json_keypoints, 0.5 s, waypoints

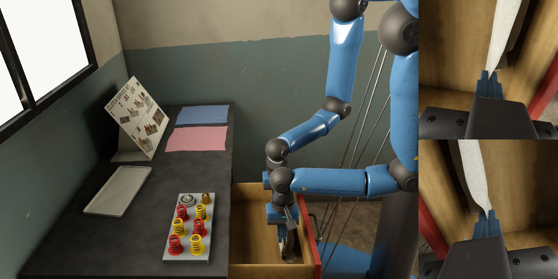R 325 -5 754, 0 0 -100, 100 0 0, 3. L 324 169 754, 0 0 -100, -100 0 0, 3. Base. Camera 420 948 1545, 12 -87 -48, -99 -8 -9
{"right": {"points": [324.6, -4.7, 873.9, 313.0, -4.8, 753.8, 336.2, -4.8, 753.9]}, "left": {"points": [324.5, 168.6, 873.9, 313.1, 168.7, 753.9, 335.8, 168.6, 753.9]}, "base": [0.0, 0.0, 0.000]}

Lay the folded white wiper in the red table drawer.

{"right": {"points": [373.1, -4.6, 842.4, 363.0, -4.7, 722.3, 383.6, -4.7, 722.4]}, "left": {"points": [373.2, 168.6, 841.9, 363.1, 168.7, 721.9, 383.1, 168.6, 721.9]}, "base": [0.0, -0.1, 0.000]}
